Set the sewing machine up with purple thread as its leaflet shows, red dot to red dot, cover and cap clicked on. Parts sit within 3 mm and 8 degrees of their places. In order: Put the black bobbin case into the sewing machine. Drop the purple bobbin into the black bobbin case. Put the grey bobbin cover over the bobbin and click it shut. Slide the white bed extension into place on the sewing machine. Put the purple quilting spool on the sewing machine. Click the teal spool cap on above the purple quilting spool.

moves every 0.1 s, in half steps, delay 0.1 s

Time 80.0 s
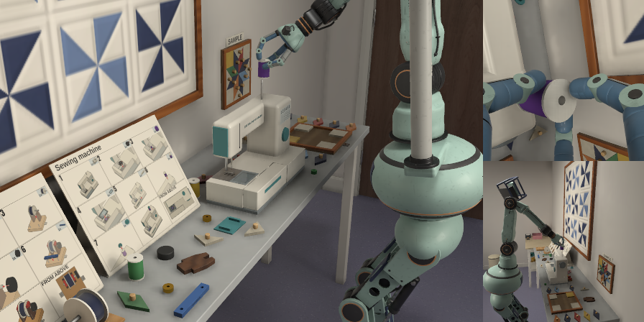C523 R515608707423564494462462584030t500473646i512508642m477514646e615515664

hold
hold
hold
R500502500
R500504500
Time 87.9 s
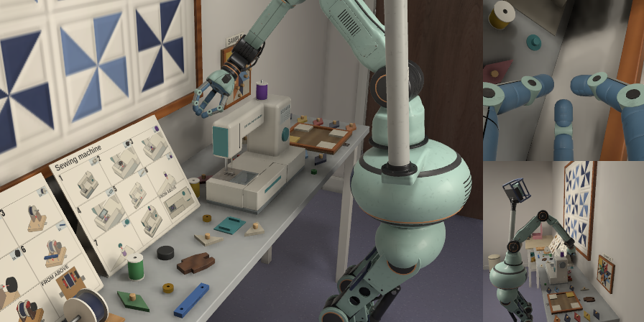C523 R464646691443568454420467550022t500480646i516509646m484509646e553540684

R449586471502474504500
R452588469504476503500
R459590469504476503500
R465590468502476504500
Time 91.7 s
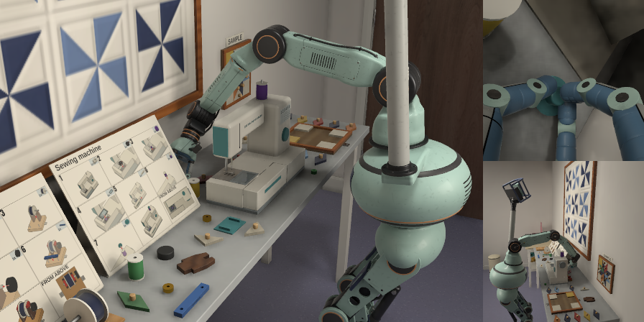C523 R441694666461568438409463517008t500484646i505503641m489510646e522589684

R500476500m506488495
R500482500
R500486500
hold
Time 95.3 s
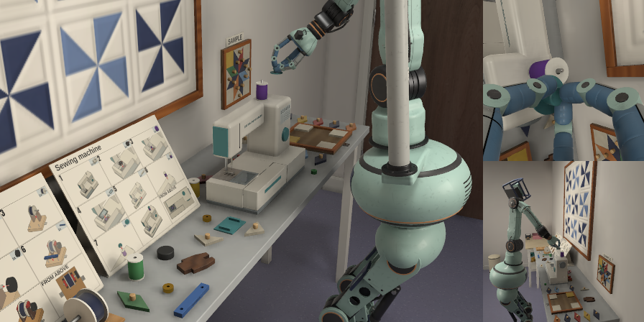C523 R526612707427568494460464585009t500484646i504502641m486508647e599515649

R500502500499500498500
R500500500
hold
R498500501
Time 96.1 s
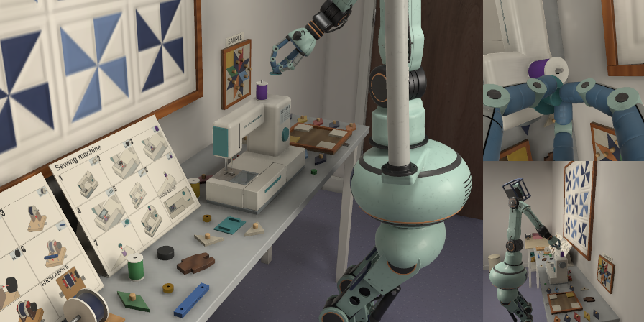C523 R524612708427569495460464584009t500484646i504502641m486508647e599515649

R462510500506500499500
R466510498506500499500m510490494
R473510499
R484508499
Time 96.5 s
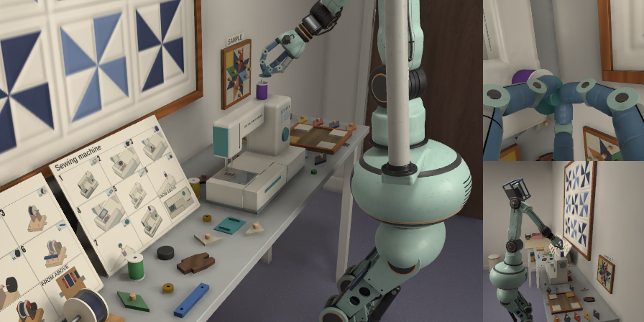C523 R516614707428569498459460582009t500484646i504502641m486508647e597515652

R491506500
R496504500
hold
hold
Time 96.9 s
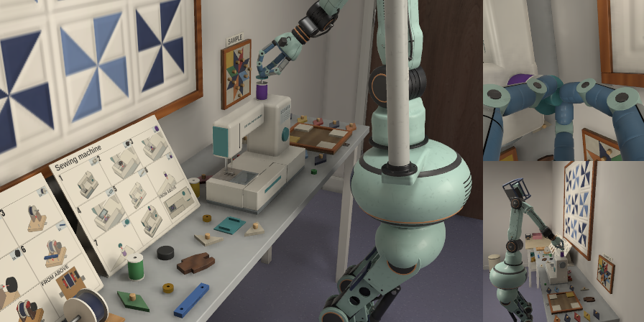C523 R515616707428569498459460582009t500485646i504502641m486509647e596516654

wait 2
R499500498504500500500
R501504497508500498500
R501506497508500498500
R501508497506500499500
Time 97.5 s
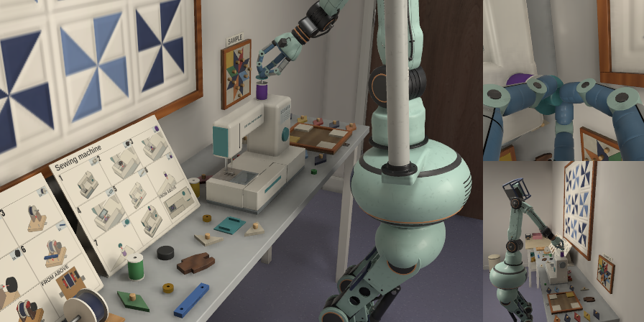C523 R515616707428569500459457581009t500485646i504502641m486509647e597515653

R501510497
R500512500
R500512500
R500510500
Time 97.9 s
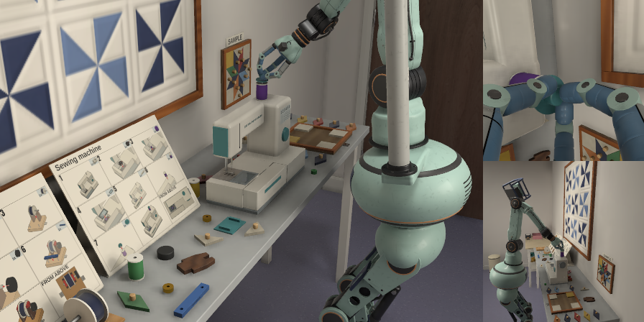C523 R515618707428569502459455580009t500484646i504502641m487509647e597515653

R500508500
hold
R500500500
hold
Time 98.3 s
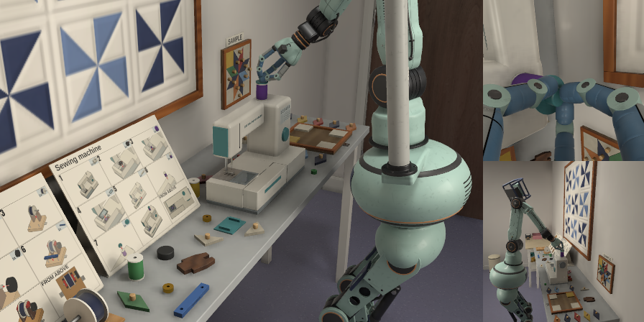C523 R515619707428569502459455580008t500485646i504502641m486509647e596516654

hold
hold
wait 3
R501502502
R501504502t501507497m509488493
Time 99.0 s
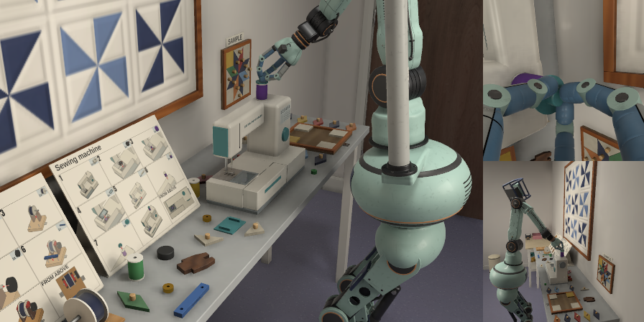C523 R515619707428569502459455580008t500485646i504502641m486509647e596516654

R501506502
R499508503
R499510503
R499512503
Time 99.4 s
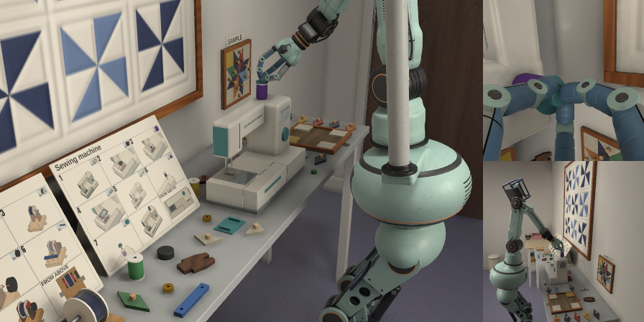C523 R515620707428569502459455580008t500486646i504502641m487510647e596516655

R499514503
R499516503
R499500503m511490494
hold
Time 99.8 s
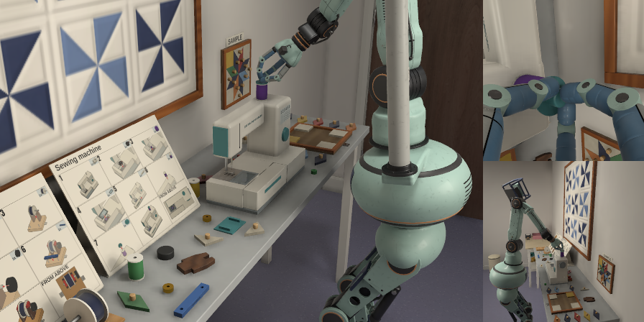C523 R515620706428569502459455580008t500487645i504503641m487511647e595516655

hold
hold
hold
hold
R500498504
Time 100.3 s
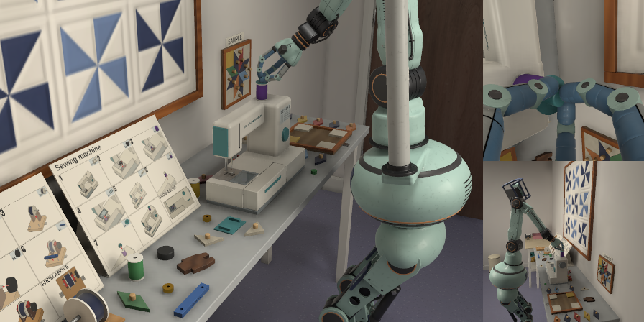C523 R515620706428569502459456580008t500486645i504502641m487511647e596516655

R500494504t500505498m508493496
Rt500502499m503498499
Rt500500499i501501500m499501500
Rt500498499i503502500m497502499
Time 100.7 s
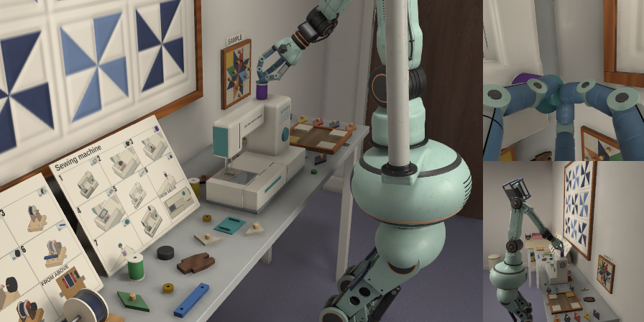C523 R515619707428570502459456580009t500485646i504502641m487510647e596516654

Rt500496499i505503500m496503499
Rt500493500i511506503m493503500
Rt500492500i511507504m495501500
Rt500494501i510506504
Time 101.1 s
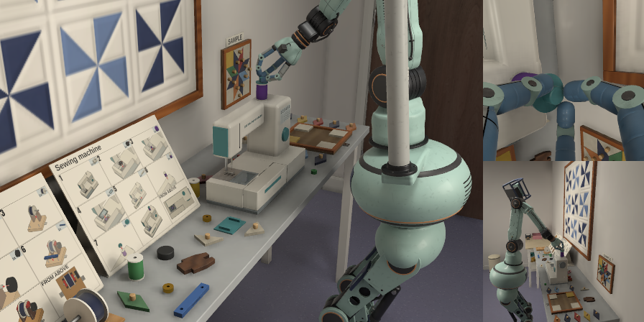C523 R515619707428569502459455580019t500480645i509506642m483513647e596516654

Rt500490502i511506503m494502500
R504496498t500484502i512506502m491504500
R508490498t500483502i509505501
R522480499t500486501
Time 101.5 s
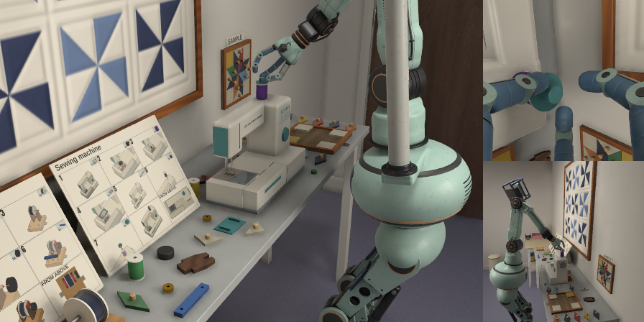C523 R515618707428569502459455580038t500473646i523513646m476514647e596515654

R538468500t500501500
R557460500t500505500i501501500
R570458498
R570462498t500503500
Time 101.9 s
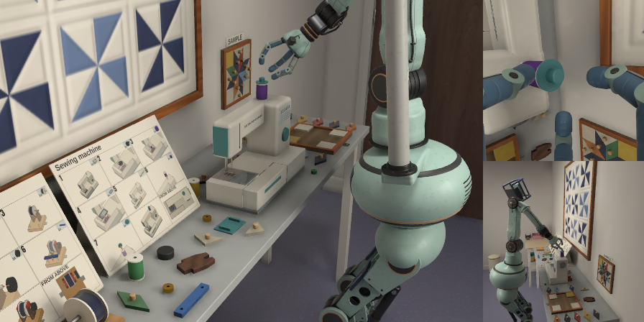C523 R523612707428569502459455580052t500464647i528516647m471517647e601515646

R563468497t500501500
R547478498
R530486497
R513494499
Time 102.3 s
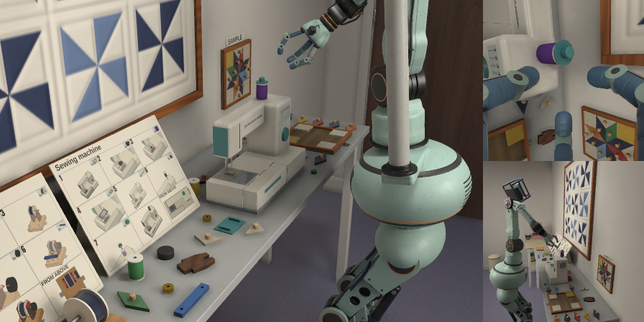C523 R536605706428569502460455580050t500467647i528517647m471517647e603516634

hold
hold
hold
hold
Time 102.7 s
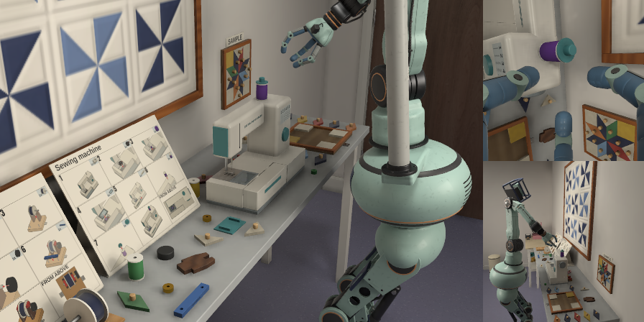C523 R538604706428569502459455580050t500467647i528517647m471517647e603516633

hold
hold
hold
hold
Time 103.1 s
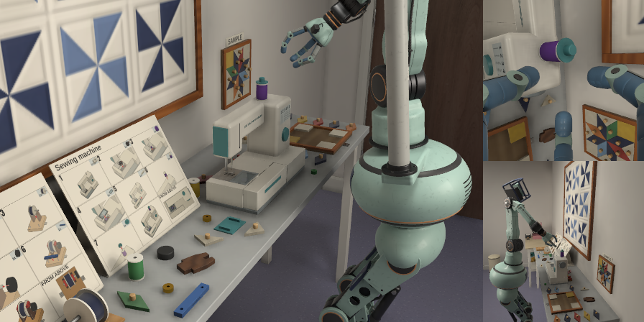C523 R538604706428569502459455580050t500467647i528517647m471517647e603516633

hold
hold
hold
hold
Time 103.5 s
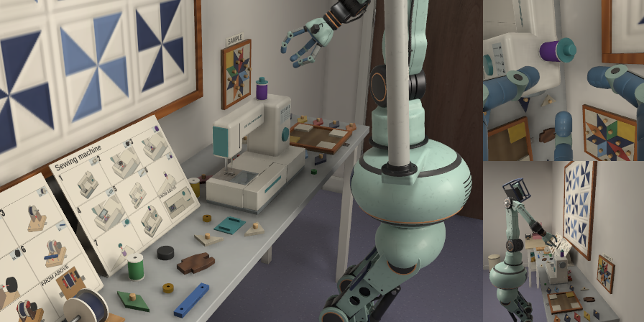C523 R538604706428569502459455580050t500467647i528517647m471517647e603516633

done
